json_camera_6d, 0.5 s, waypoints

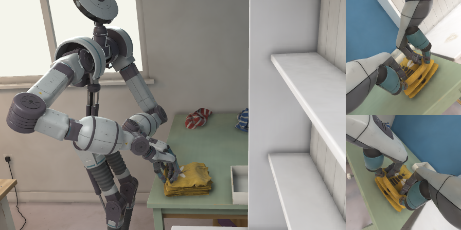R -27 290 1597, 11 93 35, 90 -25 36, 5, tips 22 47 152, 30 71 155, 5 72 153. L -33 248 1696, 36 87 35, -89 21 40, 3, tips 22 -47 153, 30 -70 155, 5 -71 154. Base. Camera 1685, -7 -93 -35
{"right": {"position": [-0.027, 0.290, 1.597], "rotation": [-0.424, -0.272, 0.864, 0.898, -0.247, 0.363], "gripper": 0.005, "thumb": [0.022, 0.047, 0.152], "index": [0.030, 0.071, 0.155], "middle": [0.005, 0.072, 0.153]}, "left": {"position": [-0.033, 0.248, 1.696], "rotation": [-0.279, 0.453, -0.847, -0.891, 0.207, 0.404], "gripper": 0.003, "thumb": [0.022, -0.047, 0.153], "index": [0.030, -0.070, 0.155], "middle": [0.005, -0.071, 0.154]}, "base": [0.000, 0.000, 0.000]}

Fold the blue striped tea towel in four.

{"right": {"position": [-0.032, 0.286, 1.596], "rotation": [-0.425, -0.272, 0.863, 0.898, -0.246, 0.364], "gripper": 0.035, "thumb": [0.022, 0.029, 0.153], "index": [0.030, 0.086, 0.154], "middle": [0.006, 0.086, 0.154]}, "left": {"position": [-0.038, 0.244, 1.694], "rotation": [-0.279, 0.453, -0.847, -0.891, 0.206, 0.405], "gripper": 0.036, "thumb": [0.021, -0.030, 0.153], "index": [0.030, -0.086, 0.154], "middle": [0.006, -0.087, 0.155]}, "base": [0.000, 0.000, 0.000]}
